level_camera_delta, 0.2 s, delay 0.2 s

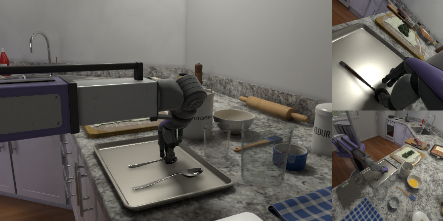R 2 344 791, 0 100 -1, -34 1 94, 21, tips 15 29 122, 24 65 123, 6 65 123, -8 32 78, -18 32 70. Camera 366, 0 26 97, 100 0 0

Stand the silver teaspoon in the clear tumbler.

R501501500499500499495t500504500i500494499m500496500r500500499l500500500
